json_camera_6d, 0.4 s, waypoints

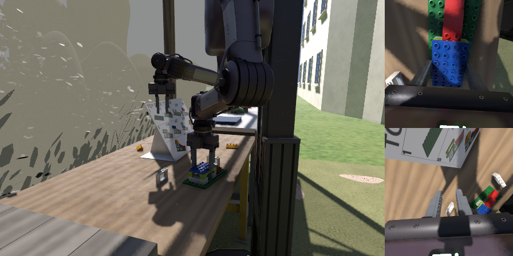R -130 -75 1037, 1 98 19, 99 -4 14, 26. L 38 140 880, 1 98 20, 84 10 -53, 63. Base. Camera 1106, -1 -98 -19
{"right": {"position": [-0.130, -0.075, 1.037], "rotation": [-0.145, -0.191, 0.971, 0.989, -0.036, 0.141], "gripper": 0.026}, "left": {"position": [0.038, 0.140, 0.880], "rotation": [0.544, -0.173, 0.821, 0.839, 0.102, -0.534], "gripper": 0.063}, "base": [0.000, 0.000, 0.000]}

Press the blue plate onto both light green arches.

{"right": {"position": [-0.130, -0.076, 1.037], "rotation": [-0.145, -0.192, 0.971, 0.989, -0.035, 0.141], "gripper": 0.026}, "left": {"position": [0.038, 0.141, 0.879], "rotation": [0.544, -0.167, 0.822, 0.839, 0.106, -0.534], "gripper": 0.075}, "base": [0.000, 0.000, 0.000]}
